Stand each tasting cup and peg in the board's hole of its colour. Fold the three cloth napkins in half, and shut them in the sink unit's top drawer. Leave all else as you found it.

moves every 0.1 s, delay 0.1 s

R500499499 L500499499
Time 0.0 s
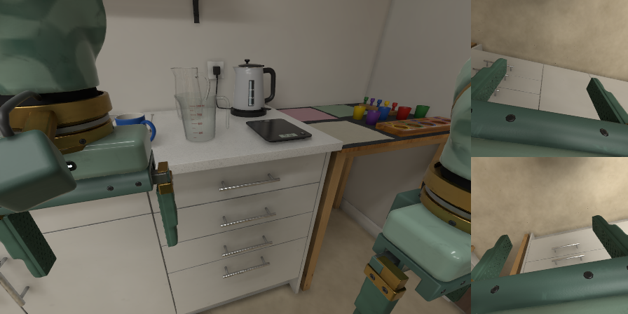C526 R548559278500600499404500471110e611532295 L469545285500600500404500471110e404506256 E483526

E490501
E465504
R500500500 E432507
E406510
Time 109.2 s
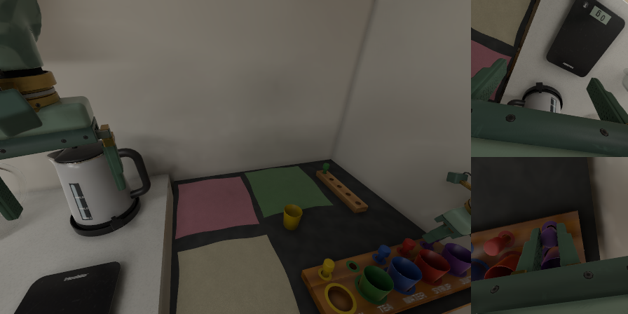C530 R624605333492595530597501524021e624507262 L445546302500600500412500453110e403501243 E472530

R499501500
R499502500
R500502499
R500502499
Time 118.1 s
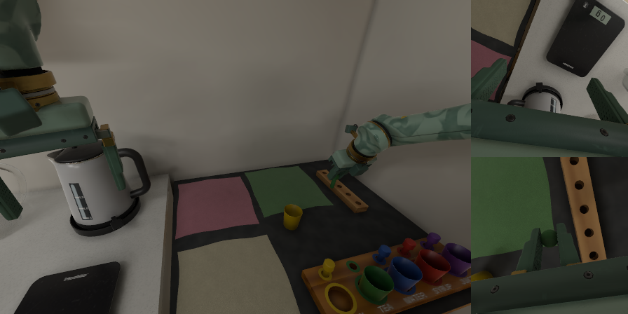C530 R580595383490590543597500523021e611513300 L445546302500600500412500453110e403500243 E472530

R499500493
R500499498500499500500
hold
R500500499
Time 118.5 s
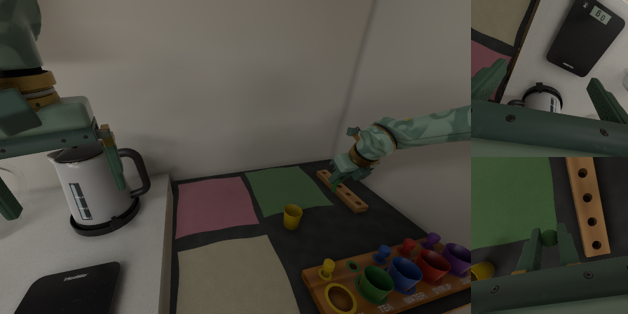C530 R579595379489590543597500524021e611511298 L445546302500600500412500453110e403500243 E472530

R500500499
B499500500
B491504500
B478510500
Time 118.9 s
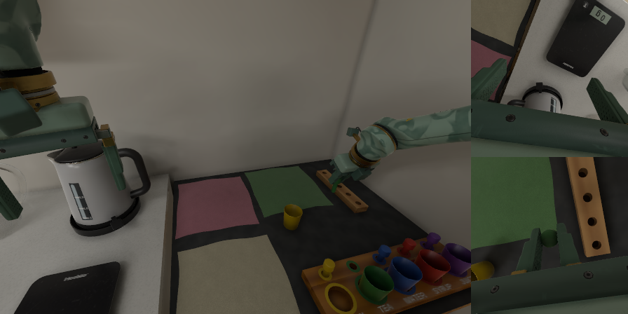C530 R580595379489590542597500524021e612511297 L445546302500600500412500453110e403500243 E472530

B466515500
B458519500
B457519499
B463516499
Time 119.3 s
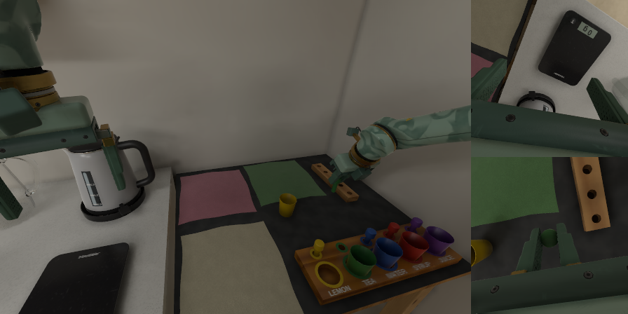C530 R579595379489590543597500524021e611511298 L445546302500600500412500453110e403500243 E472530

B475511500
hold
hold
hold
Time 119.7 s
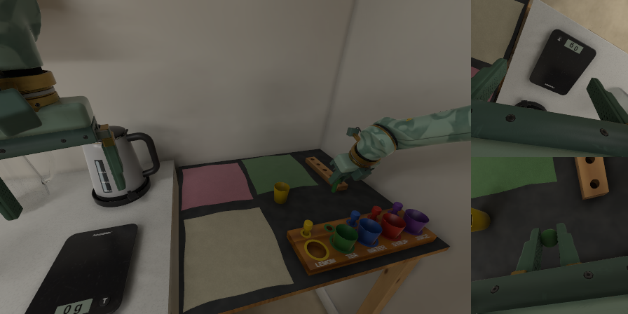C530 R579594379489590543597500524021e611511299 L445546302500600500412500453110e403501244 E472530

hold
hold
hold
hold
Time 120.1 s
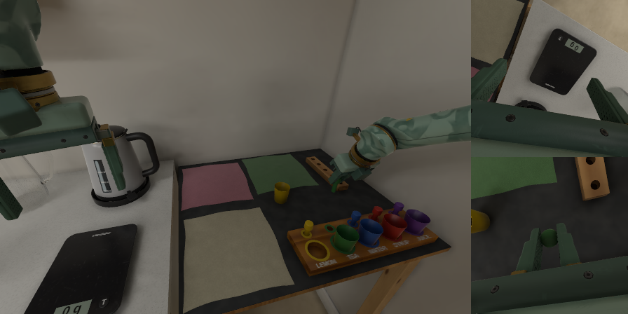C530 R579595379489590543597500524021e611511298 L445546302500600500412500453110e403500244 E472530

R497500494
R493499486
R488499478
R485500471
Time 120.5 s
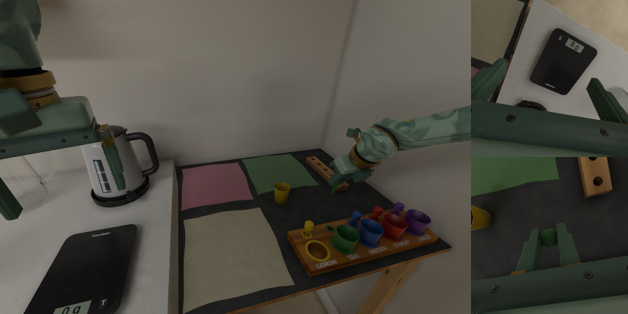C530 R578595376489590543597500524021e611509296 L445546302500600500412500453110e403500243 E472530

R484500469
R483501468
R483501468
R484502469499499501500
